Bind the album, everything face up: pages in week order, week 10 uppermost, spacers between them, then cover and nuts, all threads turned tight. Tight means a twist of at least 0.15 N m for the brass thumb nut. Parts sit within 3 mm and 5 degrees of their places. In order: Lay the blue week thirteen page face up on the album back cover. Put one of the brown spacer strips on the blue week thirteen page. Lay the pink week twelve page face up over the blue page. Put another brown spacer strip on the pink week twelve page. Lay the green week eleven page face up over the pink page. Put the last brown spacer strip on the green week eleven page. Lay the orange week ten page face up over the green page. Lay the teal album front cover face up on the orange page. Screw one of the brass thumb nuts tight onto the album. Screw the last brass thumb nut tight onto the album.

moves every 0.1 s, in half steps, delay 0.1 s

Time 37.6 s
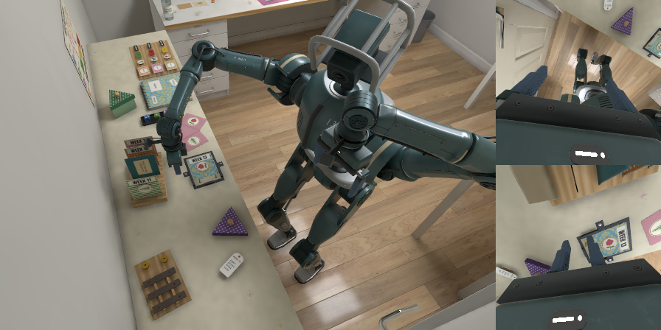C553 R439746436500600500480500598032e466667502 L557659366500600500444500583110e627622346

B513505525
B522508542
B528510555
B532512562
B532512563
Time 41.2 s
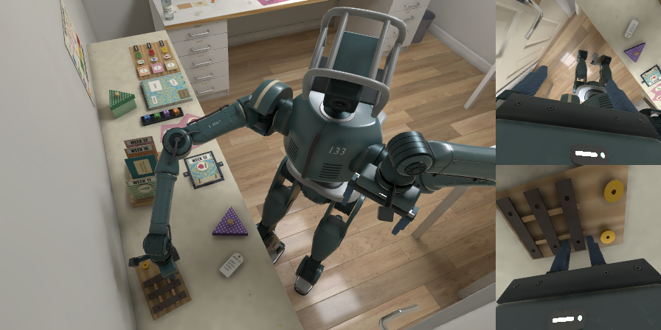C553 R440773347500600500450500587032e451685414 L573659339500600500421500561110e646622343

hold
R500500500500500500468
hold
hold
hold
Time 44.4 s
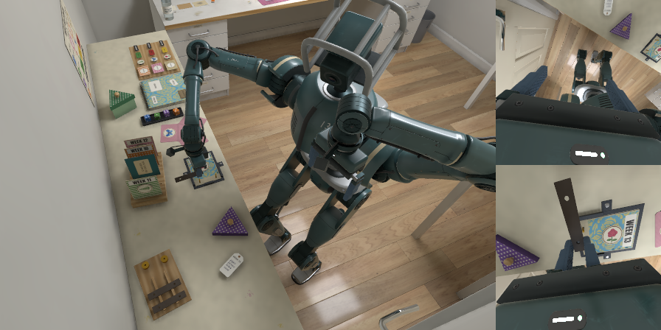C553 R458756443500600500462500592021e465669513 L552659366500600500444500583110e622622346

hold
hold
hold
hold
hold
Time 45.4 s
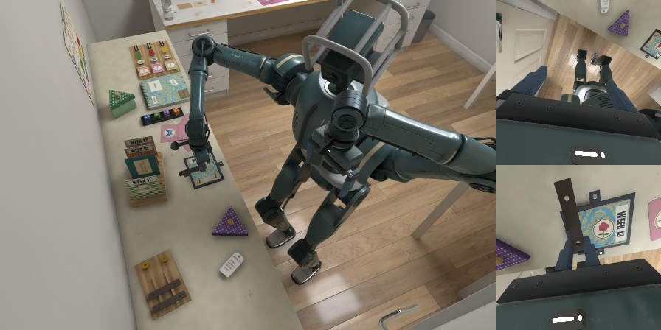C553 R463759449500600500463500593021e466672517 L552659366500600500445500584110e622622346

R539534538e512524536
R531532531e511522530
R523528522e509526523
R512520513e504520514
R503510505
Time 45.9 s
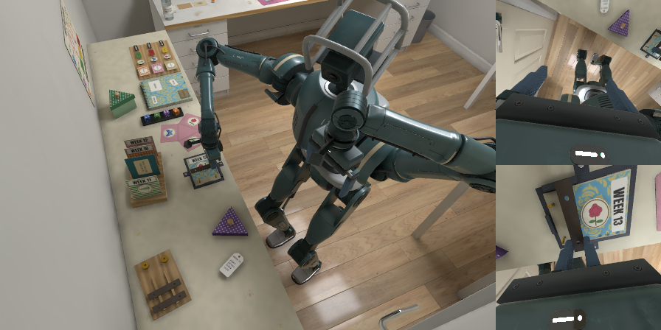C553 R470766456500600500463500593021e469678524 L552659366500600500445500584110e622622346

R502504501
hold
hold
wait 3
R507502480
R514504462497500500500
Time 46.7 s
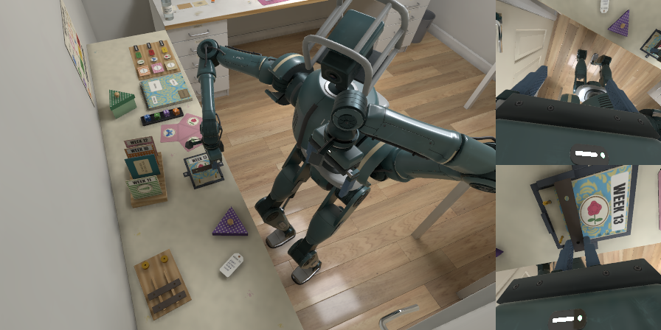C553 R470767456500600500463499593021e468679522 L552659366500600500445500584110e622622345

R514506462
R510508469
R507514482500498500500
R504516493
R501512498
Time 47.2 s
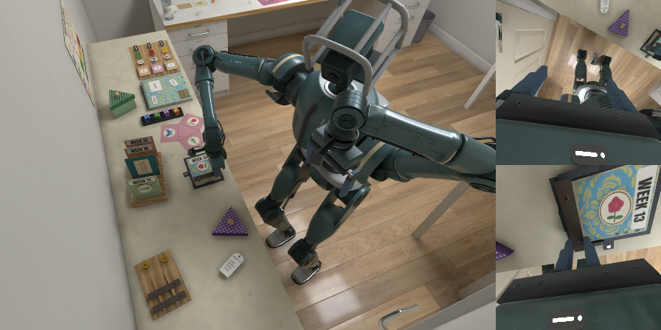C553 R473770448500600500462500592021e465681515 L552659366500600500445500584110e622622345

hold
hold
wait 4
R499504502500502503500
R499508502
R500510500
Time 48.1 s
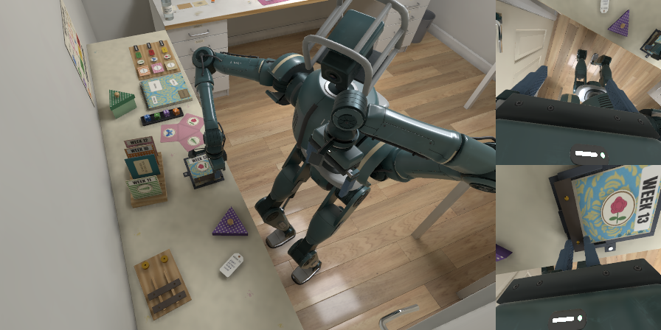C553 R473771448498600500462500593021e465681514 L552659366500600500445500584110e622622345

R500510500
R500506500
hold
hold
R500510500501498498500
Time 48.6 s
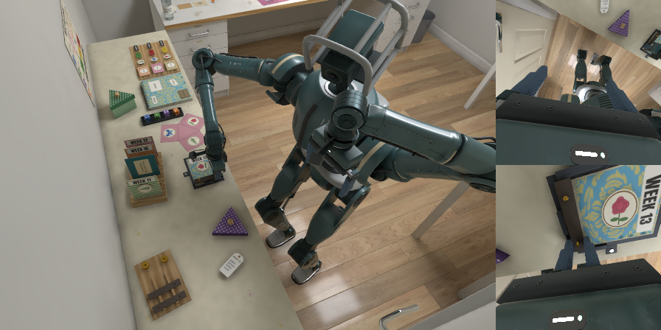C553 R473773448498600500463500593021e465682514 L552659366500600500445500584110e622622345

R500516500501498498512
R500512500
hold
hold
hold
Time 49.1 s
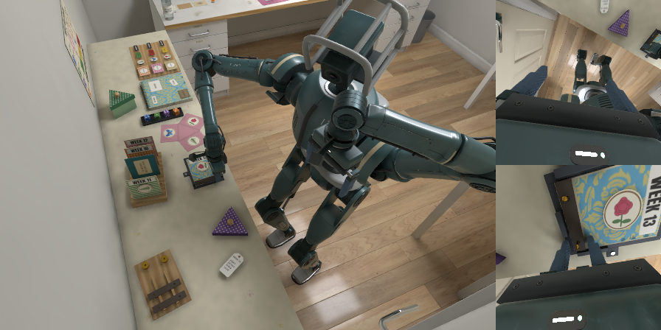C553 R473775448499600500462499592033e465683513 L552659366500600500445500584110e622622345

hold
R500478500
R499454502e502474513
R489432504e508466522
R475416508e513462532
R449410514501504498500
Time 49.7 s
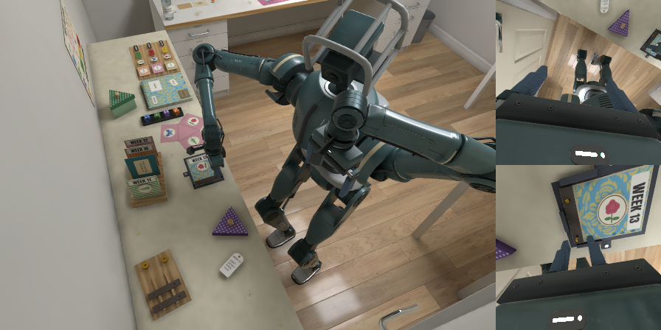C553 R471761449499600500462500592033e466676518 L552659366500600500445500584110e622621345

R419414521501506498500
R400422525500506500500
R393432530500506500500
R388442531500508500500
R385450531500508500500
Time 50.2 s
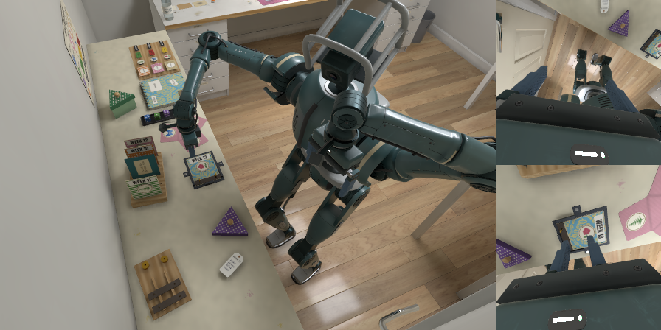C553 R444740456500600500468500595033e470671525 L552659366500600500445500584110e622621345

R382456531502506501500
R379460532502506501500e487484468
R379466532502506501500
R382474531502506501500
R396486527
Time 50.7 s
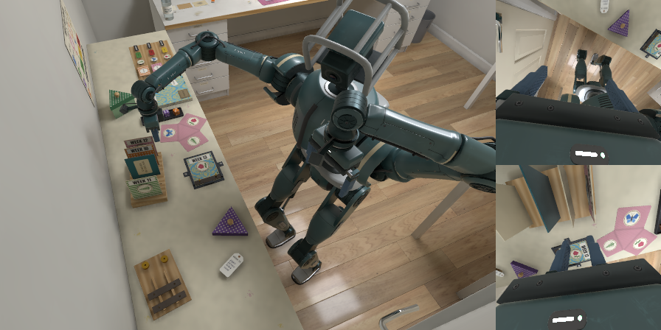C553 R411730465501600500474500597033e466668516 L552659366500600500445500584110e622622346

R414496521502504501500
R440508515
R464516509
R483512504
hold
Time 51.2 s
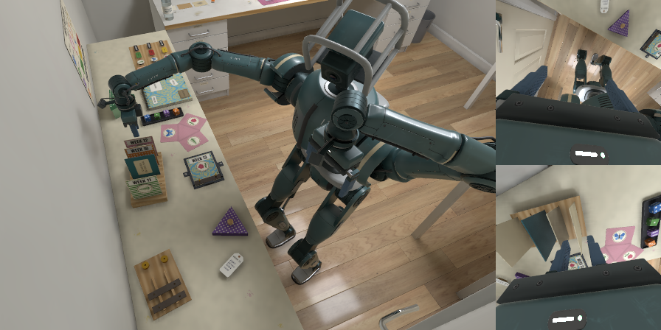C553 R397731469501600500476500597033e463670505 L552659366500600500445500584110e622622346

hold
R500500500499500502500
hold
hold
hold
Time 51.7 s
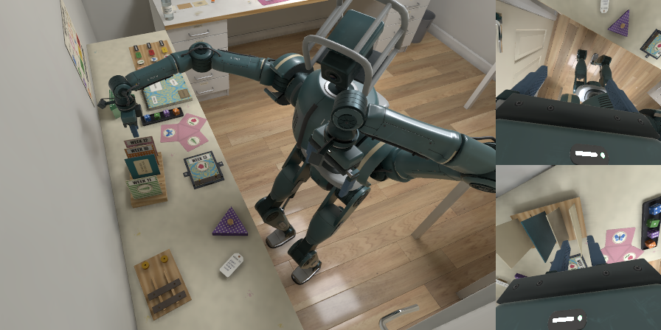C553 R397731469500600500475500597033e463670505 L552659366500600500445500584110e622622346

hold
R500514500
R500528500501500498500
R502540501
R501546498
R500538500
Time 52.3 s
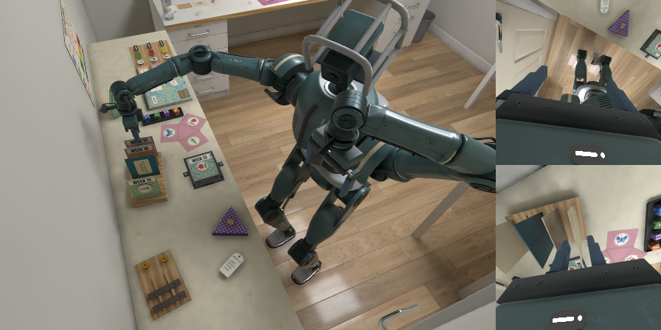C553 R397739469501600501475500597033e462674504 L552659366500600500445500584110e622622346

R500526500
R500512500
hold
R500500500
R500500500500500500467
hold
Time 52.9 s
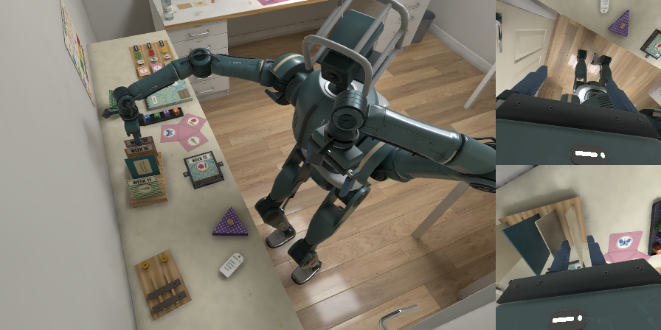C553 R397742469500600500475500597033e462675504 L552659366500600500445500584110e622622346

hold
hold
hold
hold
hold
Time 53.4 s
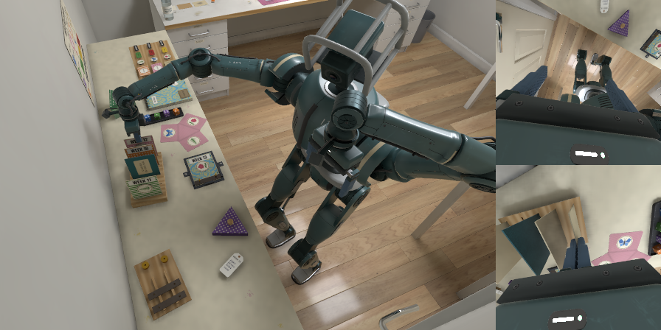C553 R397742469500600500475500597001e462675504 L552659366500600500445500584110e622622346

hold
R500480500
R502458501
R502432507
R507418519497500500500
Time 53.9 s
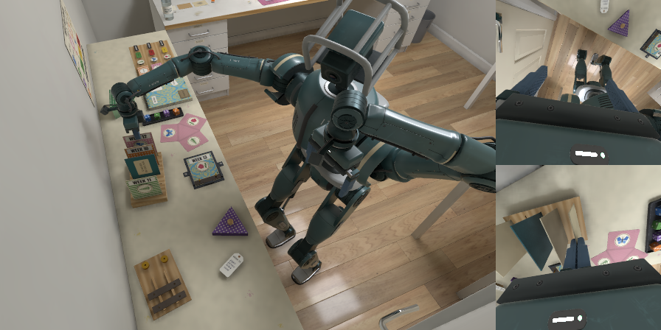C553 R397734470500600501475500597001e463672506 L552659366500600500445500584110e622622346

R523428551485498496500
R540452583472496490500
R558478593459496484500
R574498583449494480500
R587520561444494479500
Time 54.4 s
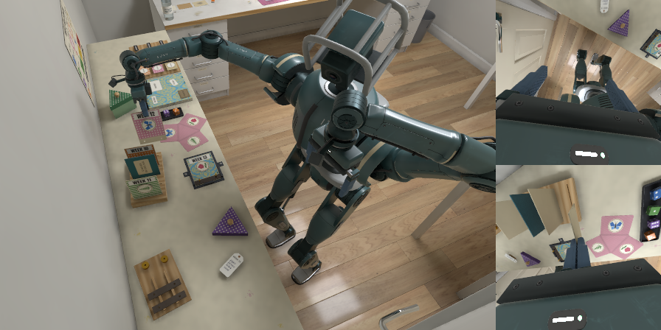C553 R412723491513593466474537589001e474673532 L552659366500600500445500584110e622622346

R597540537443494478500
R599556510444494479500
R597566485443494481500
R591570464443494481500
R580572452443496481500
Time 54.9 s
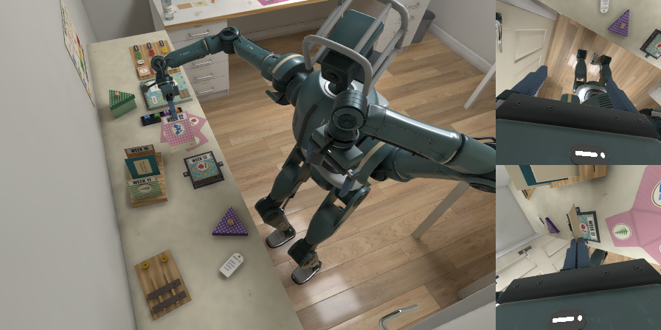C553 R436738490529563428480578560001e489680549 L552659366500600500445500584110e622622345

R571572444446498480500
R563568441450498484500e468524470
R551560446465500489500
R536548454480500493500
R526536467490500497500
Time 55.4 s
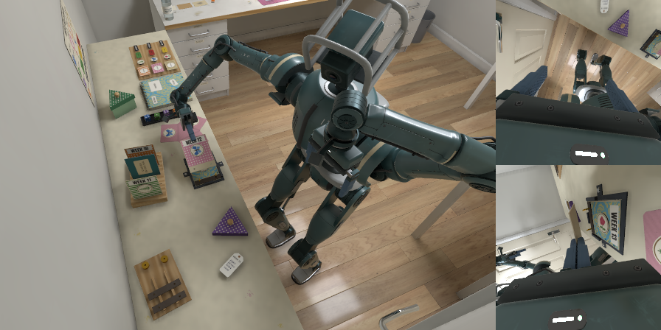C553 R452755475536527411490596526001e482687543 L552659366500600500445500584110e622622345

R515524479
R506512490
R503504497
hold
hold
hold
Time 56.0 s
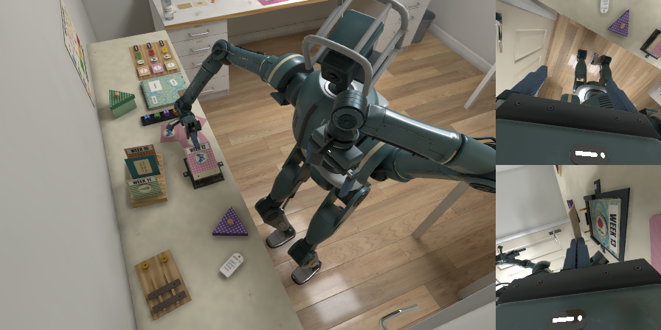C553 R454758473536526410490597524001e481689541 L552659366500600500445500584110e622622346

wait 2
R503510497
R504522495
R503526497
R500526497
R501528498
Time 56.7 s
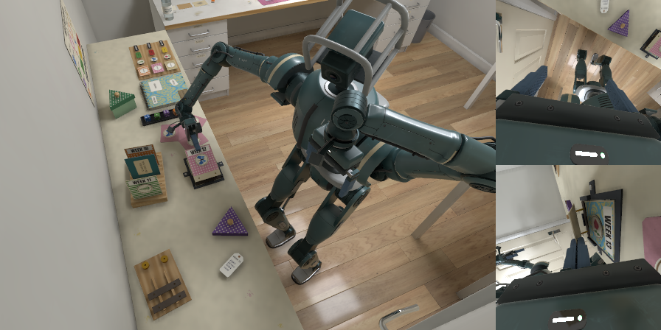C553 R454763472536526410491597524001e479692539 L552659366500600500445500584110e622622346

R501524498
R500514500
hold
hold
R500500500500498500540
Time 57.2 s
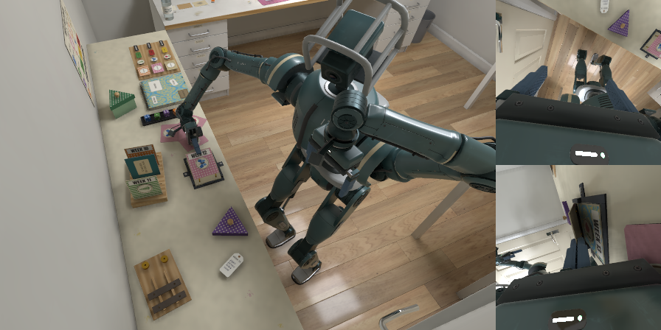C553 R455767472536526410490597524001e479694537 L552659366500600500445500584110e622622346

R500500500500498500540
R500500500500500500540
R500500500500500500538
hold
hold
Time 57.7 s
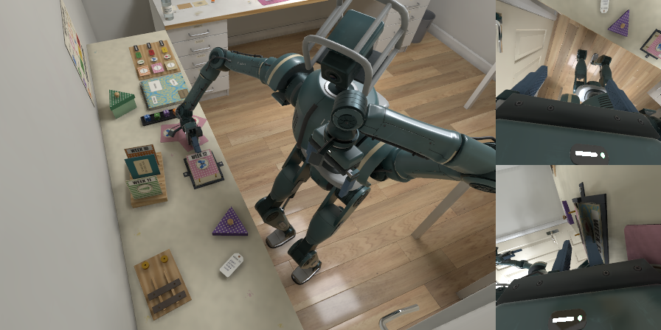C553 R455767472537526411490597524037e478694537 L552659366500600500445500584110e622622346

hold
hold
hold
hold
R493492515
R487486531
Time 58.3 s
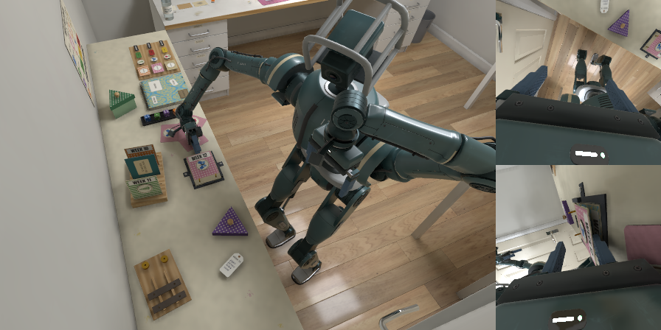C553 R455767472537526411490597524052e479694537 L552659366500600500445500584110e622622346

R486486532
R488486524
R494476508502500501500
R496466489506500502500
R500462453520502504500
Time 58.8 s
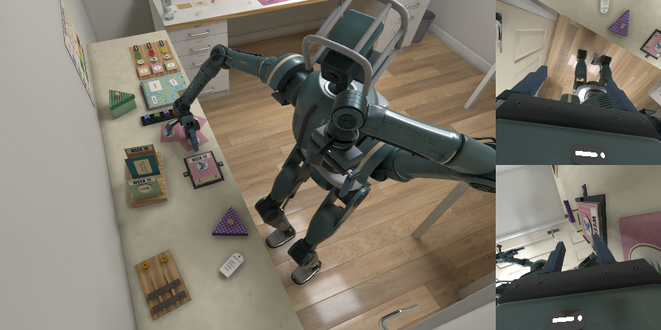C553 R451761477537527411490596525052e481690540 L552659366500600500445500584110e622622346

R506460421533502507480
R510458401543502511500
R508462394548504514500e491466495
R508464394548504514500e469466471
R508468397545506512500e456464450 Le500502500
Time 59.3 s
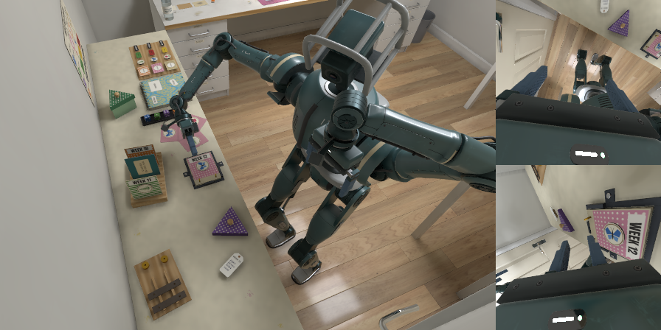C553 R453750454530560426482580557032e480680541 L552659366500600500445500584110e622621345

R508474410538506511500e455462441
R507480427528504508500
R507486448516502503500
R504490467
R501494483
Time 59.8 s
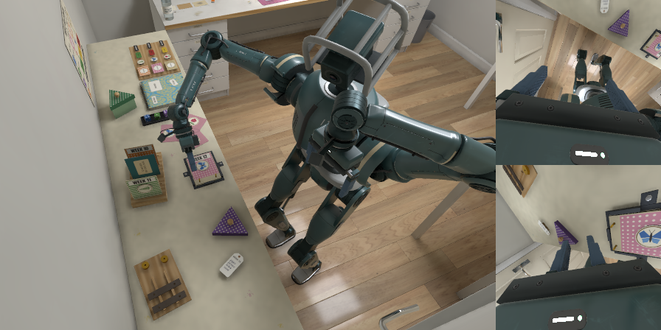C553 R455745433523579444479561577032e471672527 L552659366500600500445500584110e622622346

R500498494500502500500
hold
R500500500500500500500
B501500501
B505502510
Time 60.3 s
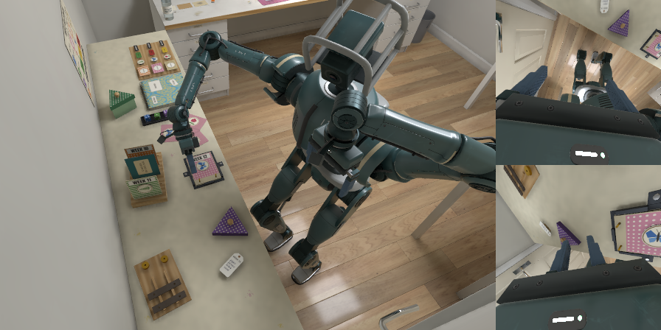C553 R455744432523579443480561577032e470672526 L552659366500600500445500584110e622622346

B511506525
B519510542
R500502497 B525514554
B528516562
B528516563
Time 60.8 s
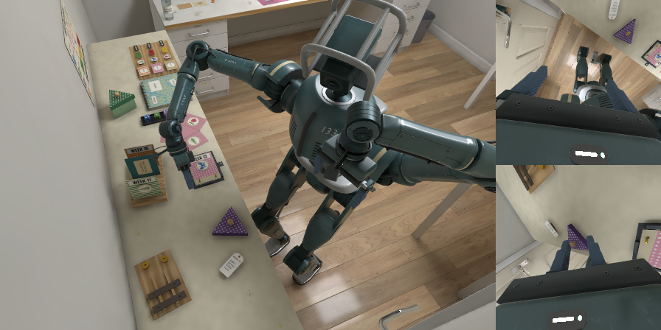C553 R454744405531579447469561573032e454672496 L559659354500600500434500575110e633622343

B526514559
B522512549
B516508535
B508504519
hold
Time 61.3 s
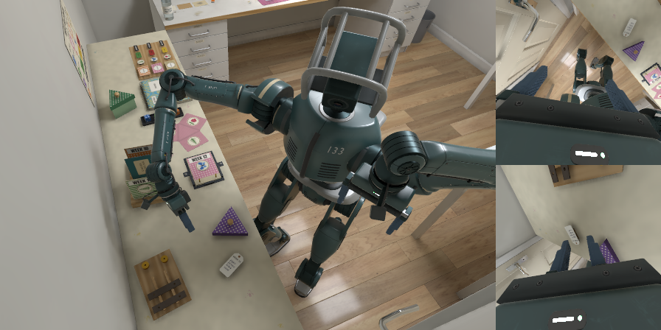C553 R458744370540579454456560566032e442672464 L571659338500600500421500562110e645622342

hold
hold
hold
hold
hold
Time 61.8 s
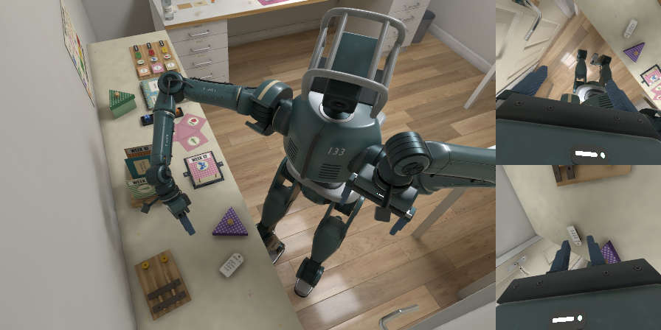C553 R459744370540579454456561566032e442672465 L571659339500600500421500561110e644622342

R500502497
R494508482503500503500
R487516463508502506500
R478530439523504517500
R469546422539506528500e506478353
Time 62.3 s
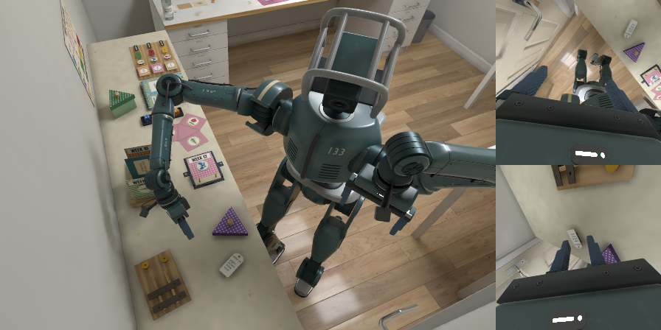C553 R456748362534585460453552571032e442670452 L571659339500600500421500561110e644622342

R463554411548508536500e525490325
R461558412549510538500e545514323
R468552423541508535500e558528345
R475546440531506529500
R484536460519504518500
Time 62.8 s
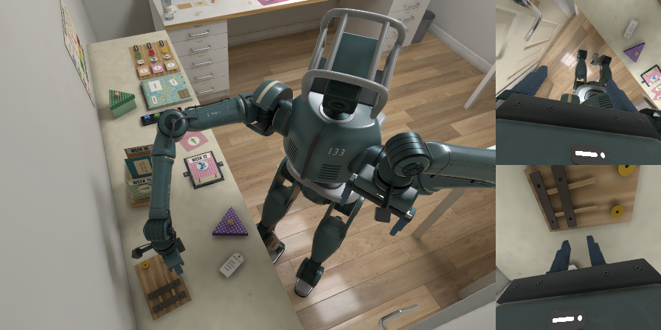C553 R447761342506600494450508586032e454674410 L571659339500600500421500561110e644622342

R490528478
R494516492
R498506499
hold
R500500500502500501500
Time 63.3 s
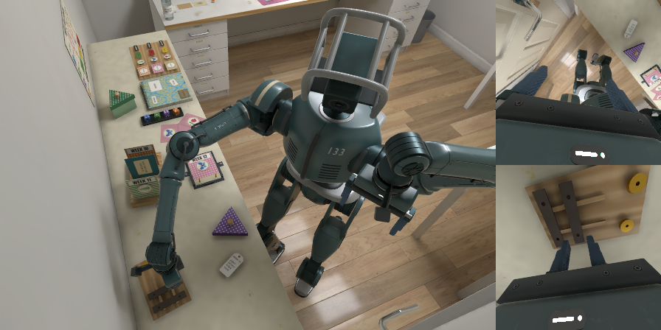C553 R446766338501600500450501587032e457678404 L571659339500600500421500561110e644622342

hold
hold
hold
hold
R500518500
R498534499
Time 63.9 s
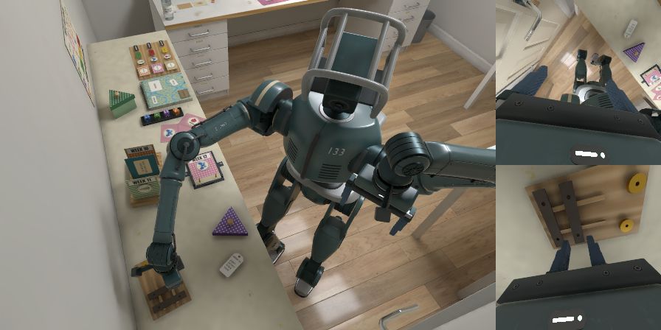C553 R446767337500600500450500587032e458679404 L572659339500600500421500561110e644622342

R498536499
R500528500497502500500
R502516501
R500504500500500500500
hold
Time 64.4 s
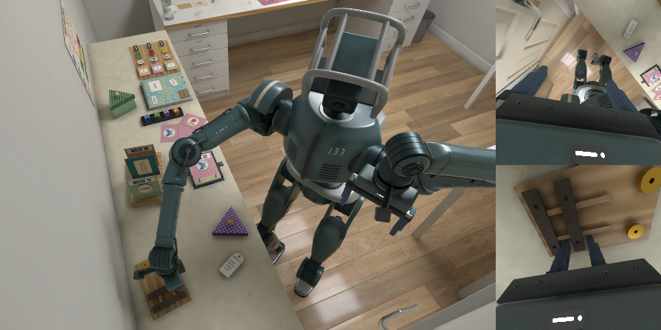C553 R445773338500600499451500587032e459683403 L571659339500600500421500561110e644622342

R500500500500500500468
hold
R500500500
hold
hold
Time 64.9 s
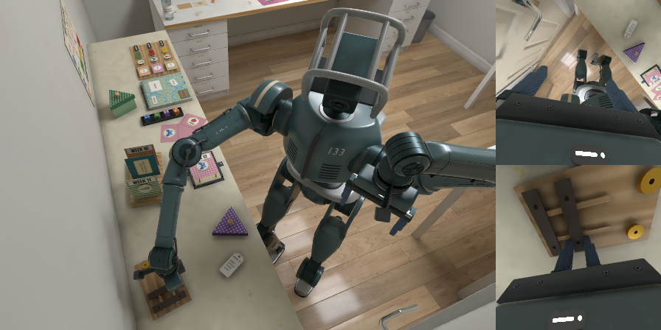C553 R445773337500600500451500587021e459683403 L571659339500600500421500561110e644622342

hold
R500482503
R504466511500498500500
R512456539500494500500e464464548
R523456569500492500500
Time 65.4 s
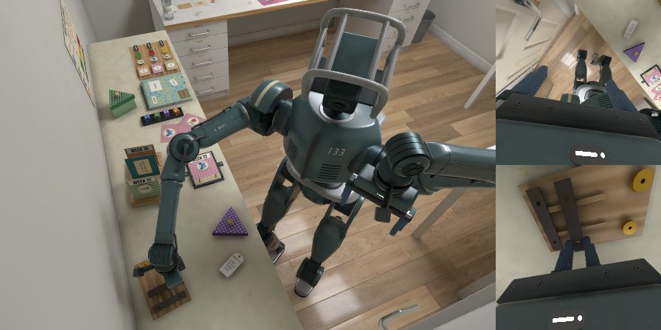C553 R447767341500600500449500586021e455678408 L572659339500600500421500561110e644622342

R529458590500488500500
R534464602501484498500e457466597
R534470605501484498500
R533476601503484500500
R529482587503488500500e481496581
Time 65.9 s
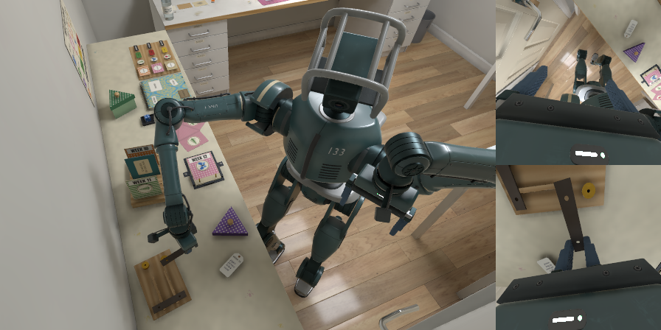C553 R455758368500600499438500578021e444668433 L571659339500600500421500561110e644622342

R523486569501492498500e487506568
R516492550501494498500e493504549
R510494532
R506498515
R500500506
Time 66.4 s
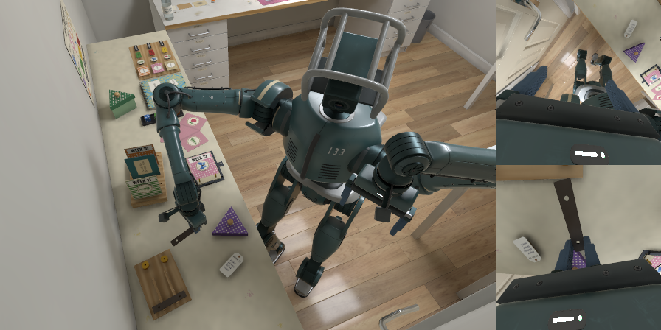C553 R459756380500600500435500576021e442669446 L571659339500600500421500561110e644622342

hold
hold
B499500499
B495498490
B488494474
B481491458
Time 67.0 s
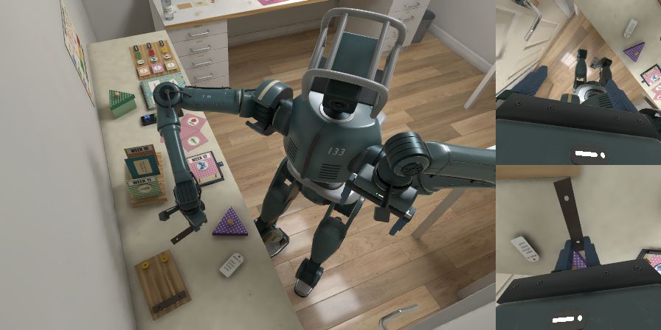C553 R459756386500600501437500578021e443669453 L569659341500600500423500564110e642622342

B475489445
B471487438
B470487436
B472488441
B477490451
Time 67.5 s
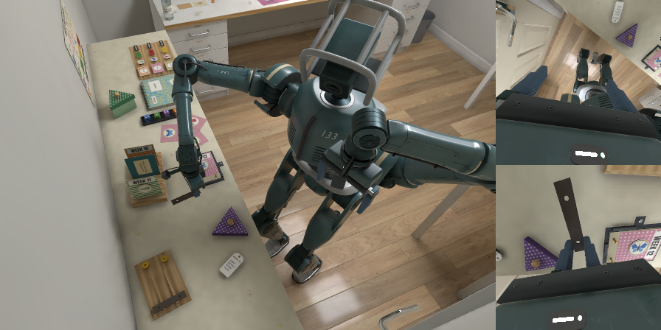C553 R457756425501600500455500589021e458669497 L556659359500600500438500579110e626622344

B485493466
B493497483
R500500497502500501500
hold
hold
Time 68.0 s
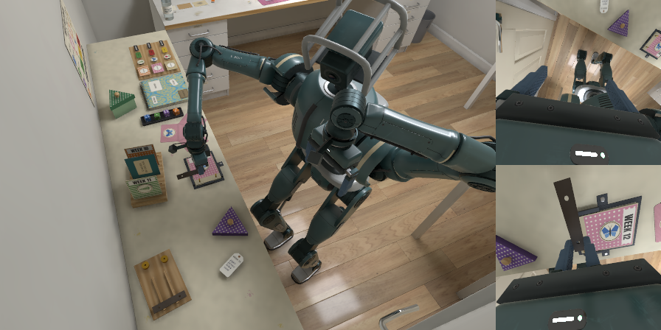C553 R459756441500600500463500593021e463669509 L552659366500600500445500584110e622622346

hold
R508506512
R519512527
R532522543e511524543
R537530552e515530554
